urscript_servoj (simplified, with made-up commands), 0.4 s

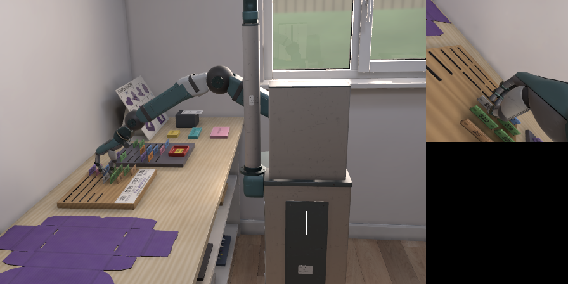R joints -87 52 69 18 -6, 83 745 66, 7 8 -99, -4 100 8, 9, tips 15 35 124, 24 59 125, 6 59 125. Torso joints 532. Base. Camera -1483 90 698, 94 14 -31, 14 -99 -4
servoj([-1.5252, 0.9099, 1.1959, 0.3075, -0.1055])
rq_move(230)
set_thumb([0.015, 0.035, 0.124])
set_index([0.024, 0.059, 0.125])
set_middle([0.006, 0.059, 0.125])
set_torso([0.532])
set_base([0.000, 0.000, 0.0000])

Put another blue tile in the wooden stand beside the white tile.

servoj([-1.5423, 0.6758, 1.6331, 0.0514, -0.0448])
rq_move(231)
set_thumb([0.015, 0.035, 0.125])
set_middle([0.006, 0.058, 0.125])
set_base([0.000, 0.000, -0.0003])
